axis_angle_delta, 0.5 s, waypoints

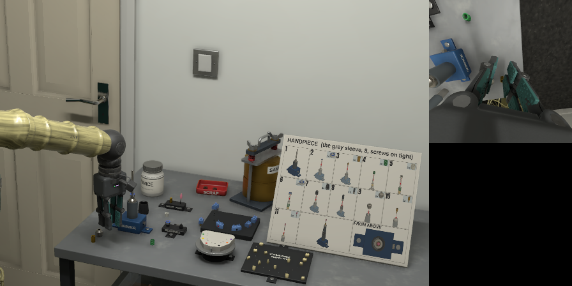R 558 -321 86, 0 0 -100, -79 -61 0, 23. Base. Camera 562 -1902 896, 17 93 -34, 99 -16 5

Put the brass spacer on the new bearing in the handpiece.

position: -4.4 1.0 -2.3; rotation: 0.00 0.00 -1.00 20.4
base: 0.0 0.0 0.0
